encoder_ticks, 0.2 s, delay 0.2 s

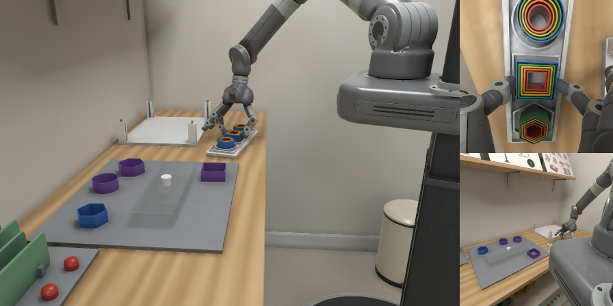R joints 48 60 29 88 -35 49 -35, 606 -230 50, 3 19 -98, 99 14 6, 58, tips 0 -42 176, 30 108 170, 0 39 178, -30 110 169. Torso joints 842. Camera -11 1010 472, 43 -83 -35, -89 -46 -1
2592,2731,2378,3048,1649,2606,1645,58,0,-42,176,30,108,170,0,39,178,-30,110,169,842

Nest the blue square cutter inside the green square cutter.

2593,2730,2378,3049,1649,2605,1646,56,0,-42,176,30,108,170,0,39,178,-30,110,168,842
